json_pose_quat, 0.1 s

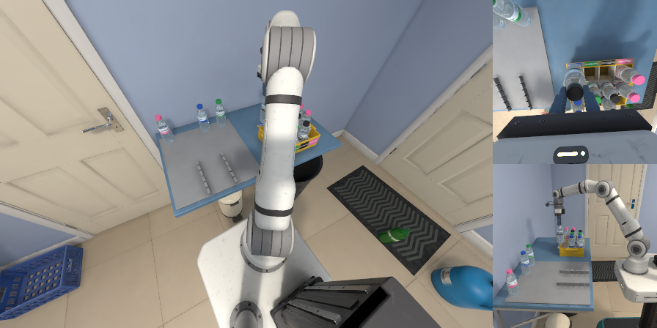R 568 -347 281, 1 1 -100, -6 -100 -1, 31. Base. Camera -12 112 692, 52 -30 -80, -50 -86 0
{"arm": {"position": [0.568, -0.347, 0.281], "rotation": [0.003, -1.000, 0.030, -0.007], "gripper": 0.031}, "base": [0.000, 0.000, 0.000]}

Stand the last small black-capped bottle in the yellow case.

{"arm": {"position": [0.551, -0.401, 0.288], "rotation": [-0.002, -1.000, 0.030, -0.008], "gripper": 0.018}}
